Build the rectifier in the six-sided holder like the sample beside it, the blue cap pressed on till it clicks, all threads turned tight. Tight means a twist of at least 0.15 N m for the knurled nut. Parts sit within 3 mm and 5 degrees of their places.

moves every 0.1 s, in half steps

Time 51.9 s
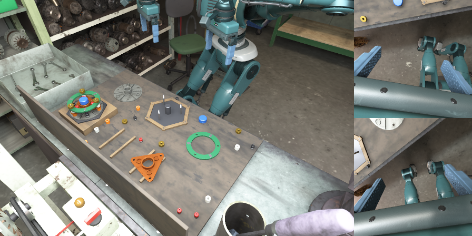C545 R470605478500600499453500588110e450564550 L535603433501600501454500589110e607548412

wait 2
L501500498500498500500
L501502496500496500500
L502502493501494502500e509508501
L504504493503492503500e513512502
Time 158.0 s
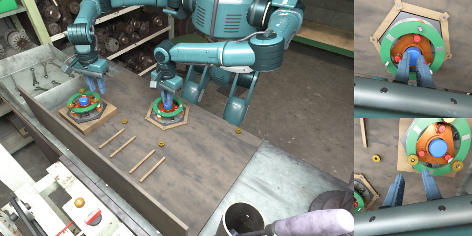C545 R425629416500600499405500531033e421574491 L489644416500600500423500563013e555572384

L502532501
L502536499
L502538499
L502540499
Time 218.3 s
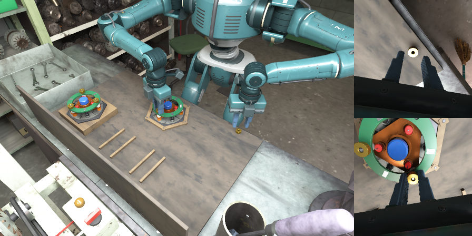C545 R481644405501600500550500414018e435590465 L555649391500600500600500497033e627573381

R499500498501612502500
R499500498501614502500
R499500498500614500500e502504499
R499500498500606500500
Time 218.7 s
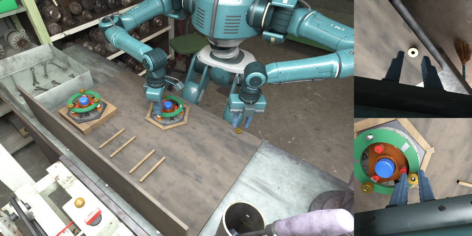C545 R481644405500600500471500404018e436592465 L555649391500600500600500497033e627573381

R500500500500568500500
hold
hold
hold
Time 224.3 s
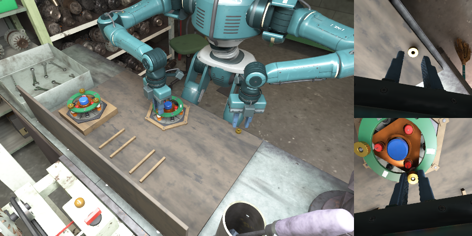C545 R481645405500600500550500414018e435590465 L555649391500600500600500497033e627573381

R499500498500612500500
R499500498500614500500
R499500498501614502500
R500500500501606502500
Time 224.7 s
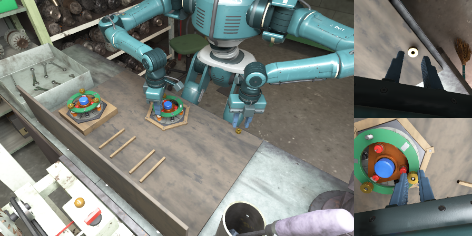C545 R481645405501600500471500404018e436593465 L555649391500600500600500497033e627573381

R500500500500566500500
R500500500500526500500
hold
hold
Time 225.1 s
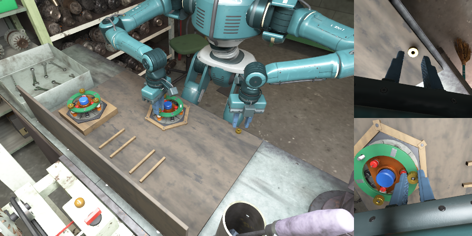C545 R481645405500600500444500417018e436594465 L555649391500600500600500497033e627573381

R500500500500456500513
R500500500500410500500
R500500500500392500500e496480499
R500500500500392500500
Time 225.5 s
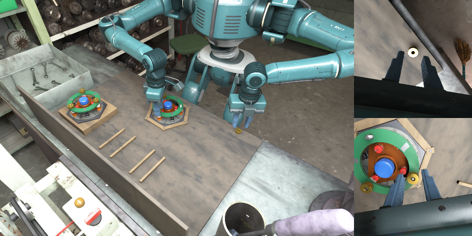C545 R481645405500600500491500400031e436591465 L555649391500600500600500497033e627573381

R500500500500390500500
R500500500500390500500
R499498498499392498500
R500500500500392500500
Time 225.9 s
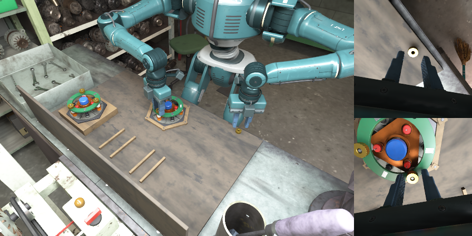C545 R481644405500600500565500424031e435589465 L555649391500600500600500497033e627573381

R500502500500390500500
R500500500500390500500
R500498500500392500500
R500498500500392500500
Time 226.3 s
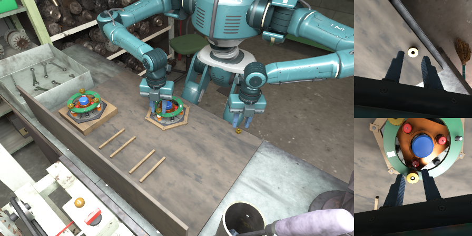C545 R481645405500600500600500492031e435587465 L555649391500600500600500497033e627573381

R500500500500390500500
R500500500502390499500
R500500500502390499500
R500500500499392498500
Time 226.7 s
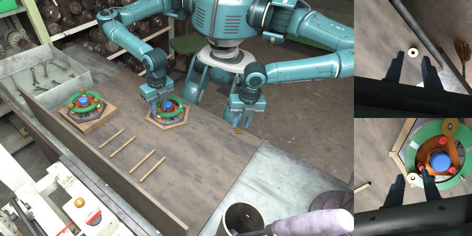C545 R481644405500600500575500566031e435586464 L555649391500600500600500497033e627573381

R500500500499392498500
R500500500500392500500
R500500500500390500500
R500500500500390500500
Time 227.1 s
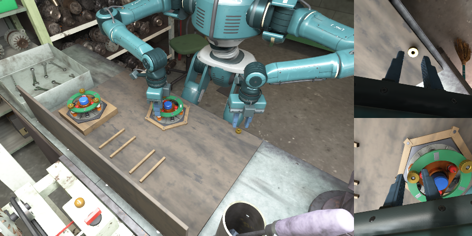C545 R481645405500600500506500600031e435585464 L555649391500600500600500497033e627573381

R500500500500392500500
R500500500500392500500
R500500500502390499500
R500500500502390499500
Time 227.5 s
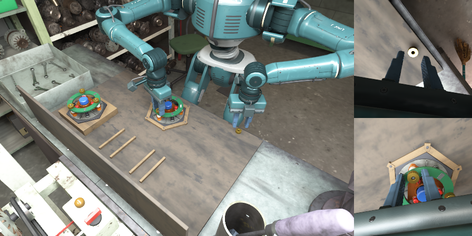C545 R481645405500600500433500574031e435584464 L555649391500600500600500497033e627573381

R500500500500390500500
R500500500500392500500
R500500500500392500500
R500500500500406500469
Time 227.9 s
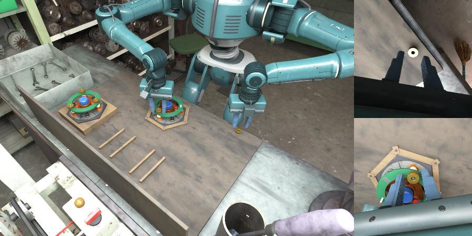C545 R481644405500600500400500504031e435583464 L555649391500600500600500497033e627573381

R500500500500478500500e501492498
R500500500500558500500
R500500500500600500500
R500500500500610500500
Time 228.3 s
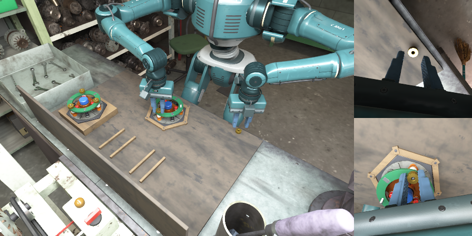C545 R481645405500600500403500525019e435582464 L555649391500600500600500497033e627573381

R500500500500610500500
R502500499500610500500
R502500499500610500500
R502500499500610500500
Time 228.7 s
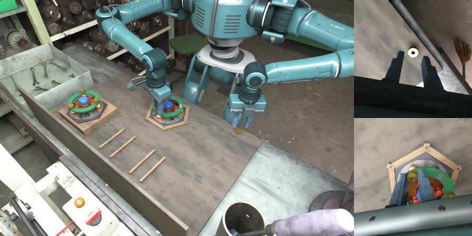C545 R481645405500600500450500587019e435584464 L555649391500600500600500497033e627573381

R502500499500608500500
R502500499500608500500
R502500499500610500500
R502500499498610501500e501500498
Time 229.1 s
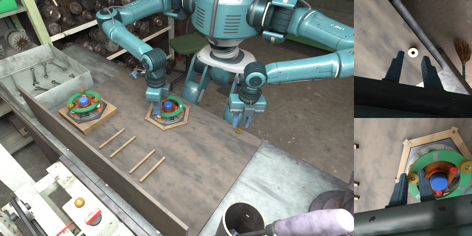C545 R481645405500600500527500596019e435585465 L555649391500600500600500497033e627573381

R502500499498608501500
R502500499500608500500
R501500498500610500500
R501500498500610500500
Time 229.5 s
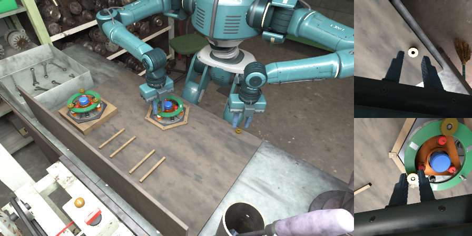C545 R481645405500600500588500548019e435586465 L555649391500600500600500497033e627573381

R501500498500610500500
R501500498500610500500
R501500498499610502500
R501500498499610502500
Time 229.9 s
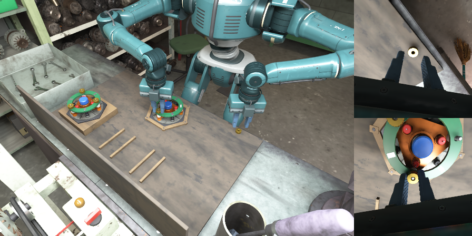C545 R481645405500600500596500472019e435588465 L555649391500600500600500497033e627573381

R502500499500610500500
R502500499499610498500
R502500499500610500500
R502500499500604500500e500500500
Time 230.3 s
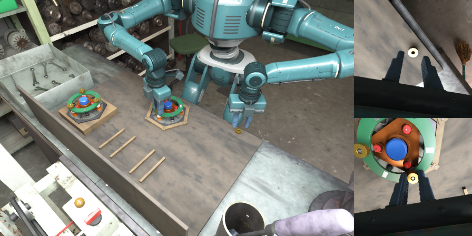C545 R481645405500600500548500412019e435590465 L555649391500600500600500497033e627573381

R501500498500568500500
R499500498500528500500
hold
hold
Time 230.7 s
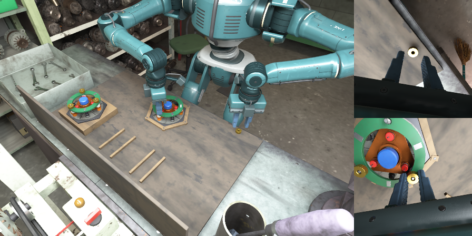C545 R481645405500600500520500402020e435590465 L555649391500600500600500497033e627573381

R499500498498544501500
R499500498498588501500
R500500500500608500500
R500500500500602500500
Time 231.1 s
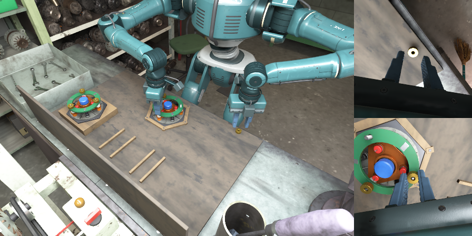C545 R481645405500600499471500404019e435591465 L555649391500600500600500497033e627573381

R500500500500566500500
R500500500500528500500
hold
hold
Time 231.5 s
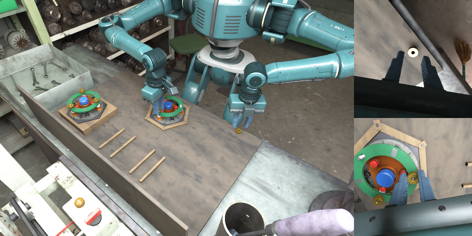C545 R481645405500600499445500417020e436592465 L555649391500600500600500497033e627573381

R500500500500500500510 L502506499
R500500500500500500507 L502514499
L500528500
R500496500 L498536499
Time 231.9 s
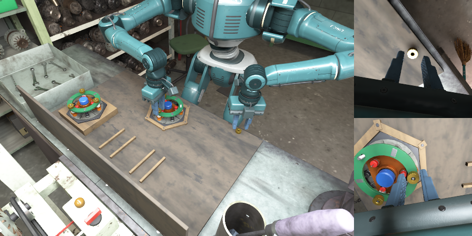C545 R481645405500600499445500417027e436592465 L556652391500600500600500497033e627574381

R497478503 L500530500
R491460513500500500523 L500518500500500500467
R478458542 L500508500
R464468572
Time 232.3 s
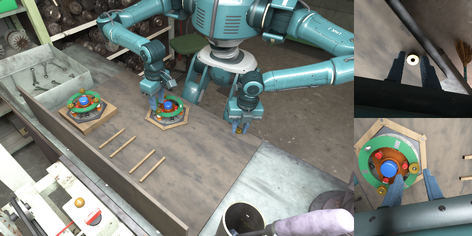C545 R479638409500600499445500417041e433590469 L555657390500600500600500497024e625576381

R454474587
R452476590
R453476592502500501500
R453478592 L498496501
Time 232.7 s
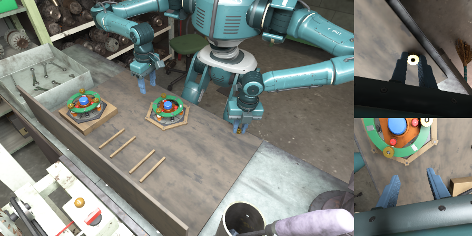C545 R469633428500600499444499417050e423587487 L555657390500600500600500497020e625576381

R452480590 L493482504500496500500
R453482592 L480468510500490500500e481482493
R453484592 L452462521500480500500e450480482
R456488587 L426466533500472500500e416482473
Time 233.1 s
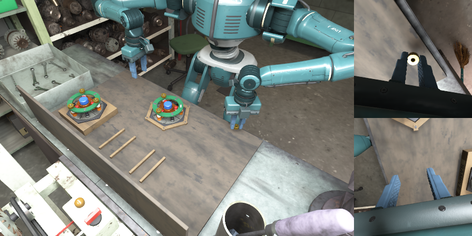C545 R459629447500600499444499417050e419583510 L551651393500600500600500504020e621573379

R463500570 L414470539500468500500
R474508550 L412472540500466500500
R487508525 L412472540500466500500
R496502507 L412472540500466500500
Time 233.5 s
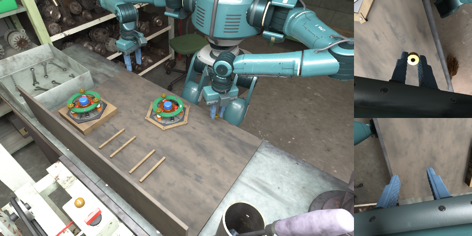C545 R453629458500600500444500417050e420581525 L532645401501600500596499528020e599571374

L412472540501466502500e403488503
L412474540501466502500e401486512
L410478540500466500500e404492515
L414484539502468499500e410498519
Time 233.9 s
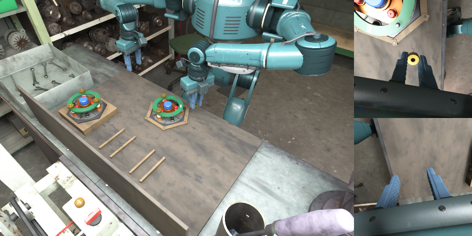C545 R453629458500600500444500417050e420582525 L513640409501600500586499551020e578569376

L430496532502474501500e429498520
R500502500 L453506523501480502500e452506515
L476506511e477506507
Le494504502
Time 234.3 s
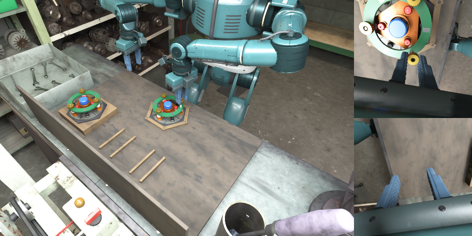C545 R453629458500600500444500417050e420581525 L502640414501600500578499563020e567570379

L500502500500500500500
hold
hold
hold
L499504496499500498500
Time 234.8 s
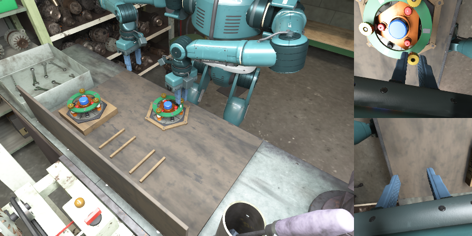C545 R453629458500600500444500417050e420581525 L502640414501600500578499563020e567570379

L498506494
L499508496
hold
L500508500
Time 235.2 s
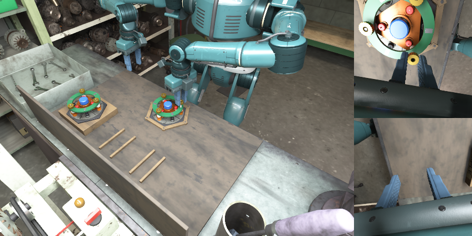C545 R453629458500600500444500417050e420581525 L502641414502600500577499563020e566571379

L500512500
L502514499
L500512500
L500508500
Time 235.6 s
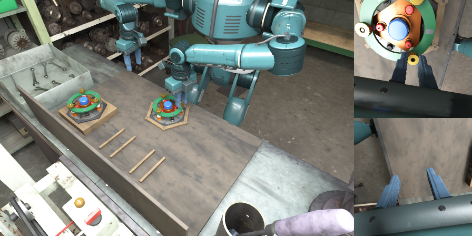C545 R453629458500600500444500417050e420581525 L502644414502600500577499563020e566572379

hold
hold
L500502500500544500500
L500502500500590500500
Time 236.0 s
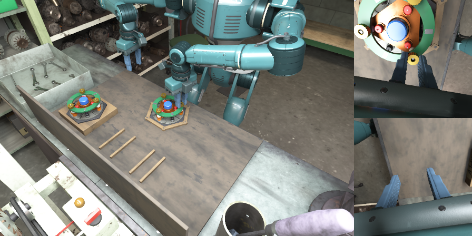C545 R453629458500600500444500417050e420581525 L502644414502600500584499554020e566572379

L498502499502610499500
L498502501502612499500
L498502501502612499500
L498502501502612499500
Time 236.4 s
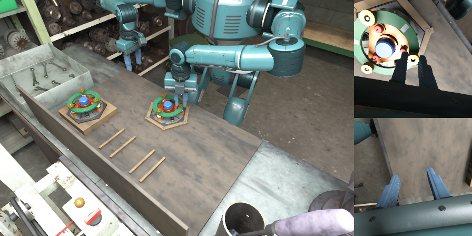C545 R453629458500600500444500417050e420581525 L502644414502600500597499477020e566573379

L498502501502612499500e498498501
L498502501500612500500
L498502501500612500500
L498502501502610499500
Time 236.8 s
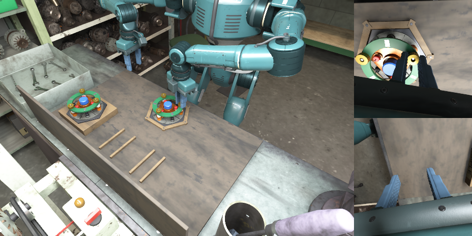C545 R453629458500600500444500417050e420581525 L502644414501600500550499413020e566573379

L498502501502610499500
L498502501502612499500
L499502502502612499500
L499502502502612499500
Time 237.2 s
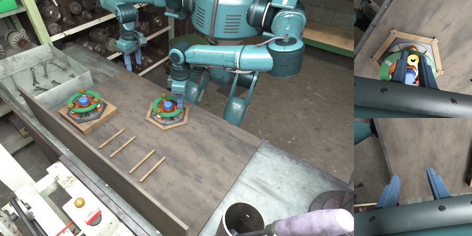C545 R453629458500600500444500417050e420581525 L502644414502600500472500404020e566573379

L499502502502612499500
L499502502502612499500
L501502502502612499500
L501502502502612499500
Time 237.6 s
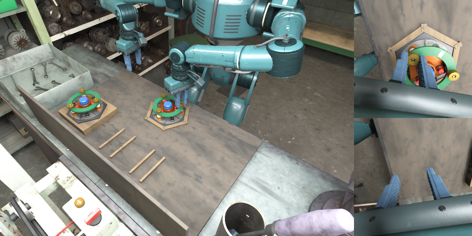C545 R453629458500600500444500417050e420581525 L502644414502600499411501454020e566573379

L501502502502612499500
L501502502501612498500e500496500
L500502500503612497500
L500502500503612497500
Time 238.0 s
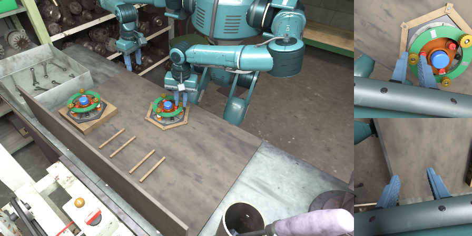C545 R453630458500600500444500417050e420581525 L502644414502600500406502533020e566573379

L500502500502612499500
L500502500502612499500
L500502500502610499500
L500500500502610499500
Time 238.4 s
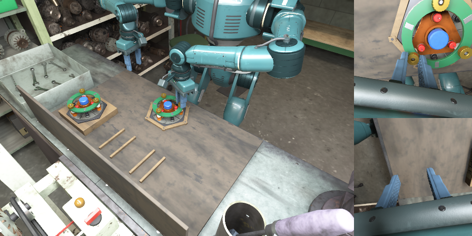C545 R453629458500600500444500417050e420581525 L502644414502600500459501591020e566574379

L500500500500612500500
L500500500500606500500
L500500500502568499500
hold
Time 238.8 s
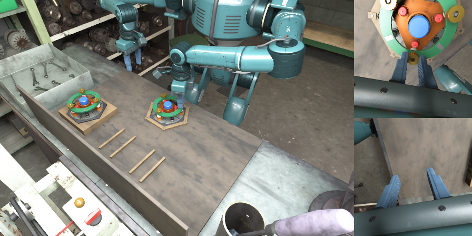C545 R453629458500600500444500417050e420581525 L502644414501600500526500596020e566574379

hold
hold
L500500500500454500511e498490501
L500500500498408501500
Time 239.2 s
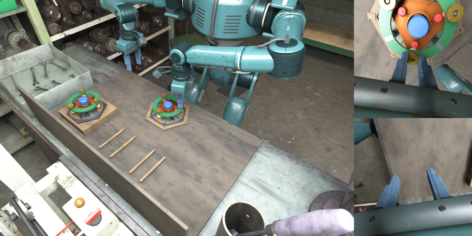C545 R453629458500600500444500417050e420581525 L502644414502600500516500599023e566573379

L500502500498390501500
L500502500500388500500
L500500500500386500500
L500500500498386501500
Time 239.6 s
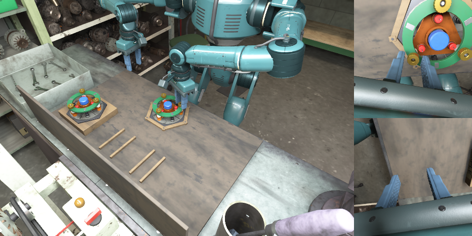C545 R453630458500600500444500417050e420581525 L502644414502600500439501580031e566573379

L500500500498388501500
L500500500498388501500e502496499
L499500498498388501500
L500500500498388501500
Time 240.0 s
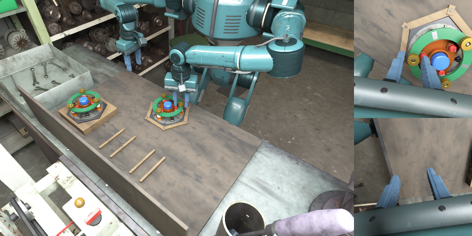C545 R453630458500600500444500417050e420581525 L502645414502600500401502510031e566573379

L500498500499388502500
L500500500499386502500e502498499
L500500500498386501500
L498500501498388501500
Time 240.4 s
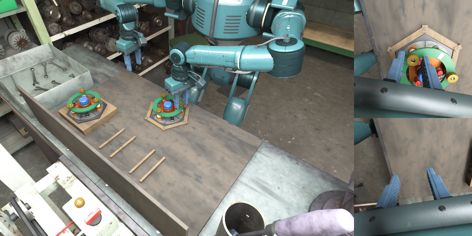C545 R453629458500600500444500417050e420581525 L502644414502600500425501434031e566573379

L500500500498388501500
L500500500498388501500e500496500
L500500500499388502500
L500500500499388502500
